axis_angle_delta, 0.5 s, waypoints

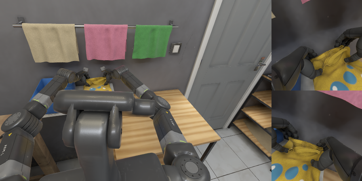R 775 -44 200, 23 40 -88, 97 0 25, 40, tips 16 19 123, 21 73 125, 5 75 124, -12 70 122, -28 72 109. L 774 65 201, 23 -41 -88, -97 0 -25, 36, tips 15 -20 124, 21 -71 125, 4 -71 125, -12 -71 121, -28 -73 109. Base. Camera -87 -13 731, 78 -24 -58, -25 -97 6

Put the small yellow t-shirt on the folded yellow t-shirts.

right position: 1.3 0.1 0.0; rotation: -0.06 -1.00 0.02 1.6; gripper: 0.0; thumb: 0.2 3.2 -0.7; index: 0.0 -1.3 -0.3; middle: -0.1 -0.9 -0.1; ring: 0.0 -0.1 -0.1; little: 0.0 -0.1 0.0
left position: 1.3 0.0 0.0; rotation: -0.05 -0.98 0.18 1.7; gripper: 1.2; thumb: 0.1 -1.9 -0.4; index: 0.0 0.7 -0.2; middle: 0.0 0.4 -0.1; ring: 0.0 0.4 0.0; little: 0.0 0.4 0.0
base: 0.0 0.0 0.0
